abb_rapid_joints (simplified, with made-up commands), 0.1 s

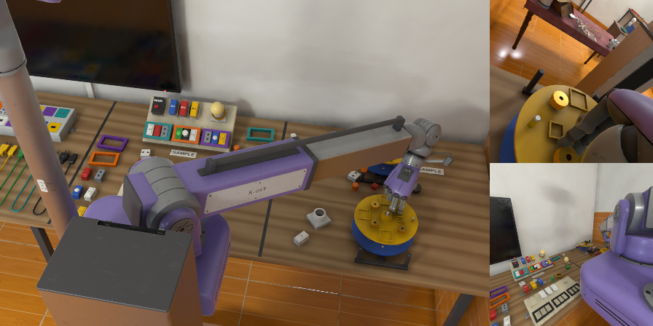R joints 50 78 298 -17 -111 153, 434 -553 100, 0 -1 -100, -91 41 0, 16, tips 15 31 122, 23 61 123, 6 63 123, -8 29 64, -17 31 57. Torso joints 702. Base. Camera -623 -305 1312, 68 13 -72, 19 -98 0
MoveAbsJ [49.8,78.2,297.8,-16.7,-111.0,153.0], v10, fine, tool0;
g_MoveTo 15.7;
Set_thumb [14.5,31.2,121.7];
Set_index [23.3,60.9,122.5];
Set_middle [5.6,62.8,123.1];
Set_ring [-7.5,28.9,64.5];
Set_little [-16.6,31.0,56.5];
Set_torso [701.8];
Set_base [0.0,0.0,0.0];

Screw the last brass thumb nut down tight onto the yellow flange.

MoveAbsJ [51.2,78.3,308.6,-11.4,-113.7,161.7], v500, fine, tool0;
g_MoveTo 1.2;
Set_thumb [16.7,51.6,113.7];
Set_index [21.6,50.3,119.6];
Set_middle [5.3,51.2,118.3];
Set_ring [-7.8,29.3,63.3];
Set_little [-16.6,31.1,57.6];
